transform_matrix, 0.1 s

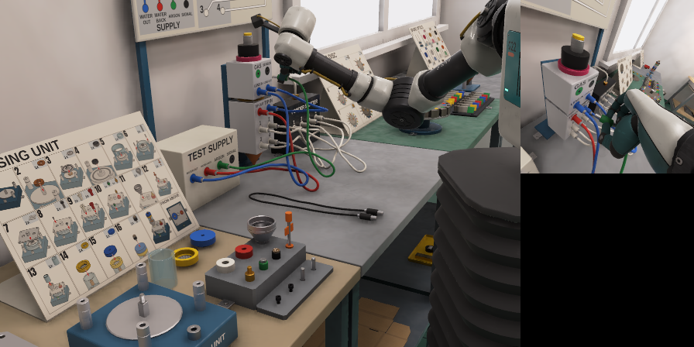R 438 -614 277, 26 -26 -93, -27 -94 19, 1, tips 19 35 106, 18 57 107, 7 45 63, -10 43 56, -22 42 51. Base. Camera 429 850 548, 5 -94 -34, -100 -4 -4
matrix: 0.927 -0.268 0.263 0.438 -0.198 -0.944 -0.263 -0.614 0.318 0.192 -0.928 0.277; gripper: 0.001; thumb: 0.019 0.035 0.106; index: 0.018 0.057 0.107; middle: 0.007 0.045 0.063; ring: -0.010 0.043 0.056; little: -0.022 0.042 0.051
base: 0.000 0.000 0.000

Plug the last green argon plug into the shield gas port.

matrix: 0.862 -0.461 0.211 0.433 -0.374 -0.859 -0.349 -0.631 0.342 0.222 -0.913 0.277; gripper: 0.000; thumb: 0.021 0.056 0.093; index: 0.023 0.036 0.092; ring: -0.010 0.044 0.056; little: -0.021 0.042 0.051
